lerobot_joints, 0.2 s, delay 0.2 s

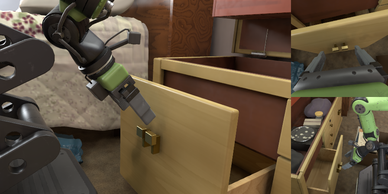R joints 16 102 -11 108 -42 -65 137, 366 -62 391, 63 0 -78, 0 -100 0, 94. Torso joints 18. Camera 116 -492 552, 52 81 -26, 85 -53 3
{"j1.pos": 16.0, "j2.pos": 102.3, "j3.pos": -10.8, "j4.pos": 108.4, "j5.pos": -42.5, "j6.pos": -64.6, "j7.pos": 136.6, "grip.pos": 100, "t1.pos": 18.1}

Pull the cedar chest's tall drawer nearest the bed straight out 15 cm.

{"j1.pos": 16.3, "j2.pos": 95.6, "j3.pos": -17.0, "j4.pos": 125.3, "j5.pos": -63.7, "j6.pos": -65.1, "j7.pos": 117.0, "grip.pos": 100, "t1.pos": 18.0}
